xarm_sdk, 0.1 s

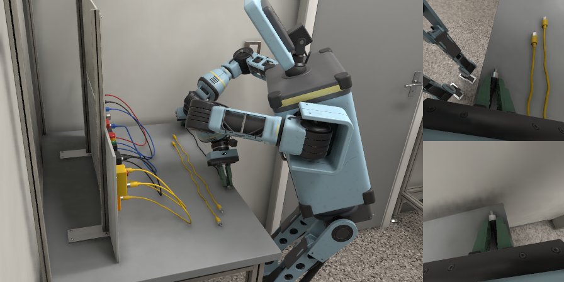R 505 -476 16, 26 -59 -77, -92 -40 0, 13. L 280 28 16, -27 58 -76, 91 42 0, 13. Base. Camera 296 1383 848, 4 -90 -44, -99 -7 7
right.set_servo_cartesian([505.4, -476.5, 15.7, -179.7, -39.7, -66.9])
right.set_gripper_position(97)
left.set_servo_cartesian([279.7, 28.3, 15.6, -179.7, -40.2, 114.6])
left.set_gripper_position(97)
base.move(0.0, 0.0, 0.0)

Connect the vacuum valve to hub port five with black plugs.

right.set_servo_cartesian([505.4, -475.5, 22.7, -179.5, -39.5, -67.0])
right.set_gripper_position(0)
left.set_servo_cartesian([279.7, 27.4, 22.7, -179.4, -40.0, 114.3])
left.set_gripper_position(0)
base.move(0.0, -0.2, 0.0)
